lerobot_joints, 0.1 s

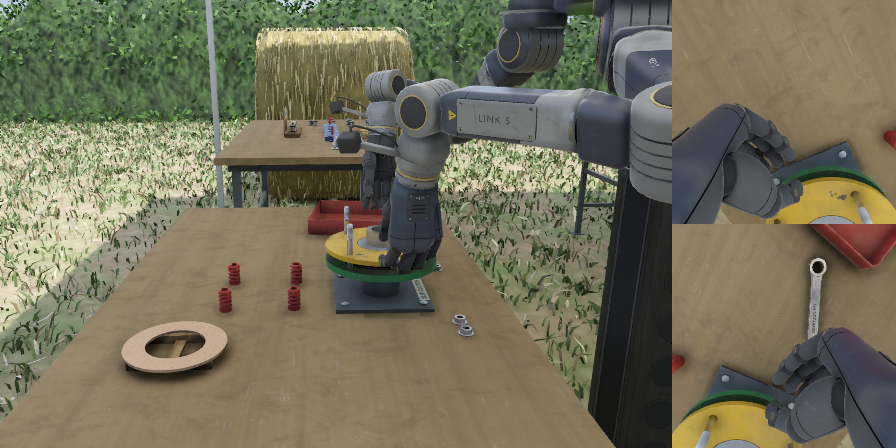R joints 67 55 -86 113 66 -93 142, 404 -155 145, 17 77 -61, -8 -61 -79, 19, tips 15 30 124, 21 64 125, 4 64 125, -13 65 122, -28 67 110. L joints 67 72 -97 113 77 -76 147, 404 158 144, 17 -77 -61, 8 -60 79, 20, tips 15 -29 125, 21 -64 125, 4 -65 125, -12 -65 121, -28 -67 109. Torso joints 640. Base. Camera 505 991 424, -3 -96 -28, -100 3 -1
{"right_j1.pos": 66.7, "right_j2.pos": 54.5, "right_j3.pos": -86.0, "right_j4.pos": 113.4, "right_j5.pos": 65.5, "right_j6.pos": -92.8, "right_j7.pos": 142.5, "right_grip.pos": 20, "right_thumb_x.pos": 15.1, "right_thumb_y.pos": 29.6, "right_thumb_z.pos": 124.1, "right_index_x.pos": 21.2, "right_index_y.pos": 64.0, "right_index_z.pos": 125.1, "right_middle_x.pos": 3.9, "right_middle_y.pos": 63.8, "right_middle_z.pos": 125.1, "right_ring_x.pos": -12.7, "right_ring_y.pos": 64.9, "right_ring_z.pos": 121.9, "right_little_x.pos": -27.9, "right_little_y.pos": 66.6, "right_little_z.pos": 109.5, "left_j1.pos": 66.8, "left_j2.pos": 71.8, "left_j3.pos": -97.3, "left_j4.pos": 113.2, "left_j5.pos": 76.9, "left_j6.pos": -76.4, "left_j7.pos": 147.2, "left_grip.pos": 21, "left_thumb_x.pos": 14.9, "left_thumb_y.pos": -28.9, "left_thumb_z.pos": 124.6, "left_index_x.pos": 21.1, "left_index_y.pos": -63.8, "left_index_z.pos": 125.5, "left_middle_x.pos": 4.5, "left_middle_y.pos": -64.8, "left_middle_z.pos": 125.3, "left_ring_x.pos": -12.1, "left_ring_y.pos": -65.5, "left_ring_z.pos": 121.2, "left_little_x.pos": -27.8, "left_little_y.pos": -67.1, "left_little_z.pos": 109.4, "t1.pos": 640.4, "forward.pos": 0.0, "left.pos": 0.0, "turn_left.pos": 0.0}

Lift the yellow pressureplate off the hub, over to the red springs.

{"right_j1.pos": 64.5, "right_j2.pos": 49.8, "right_j3.pos": -89.0, "right_j4.pos": 112.2, "right_j5.pos": 59.9, "right_j6.pos": -91.1, "right_j7.pos": 143.9, "right_grip.pos": 21, "right_thumb_x.pos": 15.1, "right_thumb_y.pos": 28.8, "right_thumb_z.pos": 124.3, "right_index_x.pos": 21.2, "right_index_y.pos": 64.6, "right_index_z.pos": 125.3, "right_middle_x.pos": 3.9, "right_middle_y.pos": 64.8, "right_middle_z.pos": 125.1, "right_ring_x.pos": -12.7, "right_ring_y.pos": 64.8, "right_ring_z.pos": 122.0, "right_little_x.pos": -27.8, "right_little_y.pos": 66.5, "right_little_z.pos": 109.5, "left_j1.pos": 63.3, "left_j2.pos": 68.6, "left_j3.pos": -100.9, "left_j4.pos": 112.2, "left_j5.pos": 71.5, "left_j6.pos": -73.8, "left_j7.pos": 151.2, "left_grip.pos": 21, "left_thumb_x.pos": 15.0, "left_thumb_y.pos": -29.0, "left_thumb_z.pos": 124.6, "left_index_x.pos": 21.1, "left_index_y.pos": -64.2, "left_index_z.pos": 125.9, "left_middle_x.pos": 4.5, "left_middle_y.pos": -64.7, "left_middle_z.pos": 125.3, "left_ring_x.pos": -12.1, "left_ring_y.pos": -65.3, "left_ring_z.pos": 121.1, "left_little_x.pos": -27.9, "left_little_y.pos": -66.5, "left_little_z.pos": 109.4, "t1.pos": 640.2, "forward.pos": 0.2, "left.pos": 0.0, "turn_left.pos": 0.0}
